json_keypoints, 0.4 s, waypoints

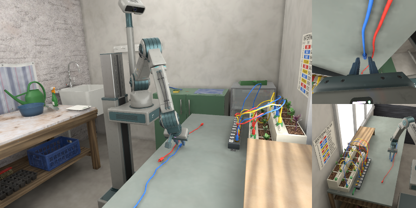R 401 -223 28, -2 65 -76, -100 -3 1, 24. Base. Camera 718 -1151 472, -42 88 -23, 91 42 -6
{"arm": {"points": [403.4, -301.0, 119.5, 423.0, -222.9, 27.7, 378.6, -224.1, 28.0]}, "base": [0.0, 0.0, 0.000]}

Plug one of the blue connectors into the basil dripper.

{"arm": {"points": [403.3, -298.7, 108.8, 423.0, -220.7, 17.0, 378.6, -221.9, 17.3]}, "base": [0.1, 0.1, 0.001]}
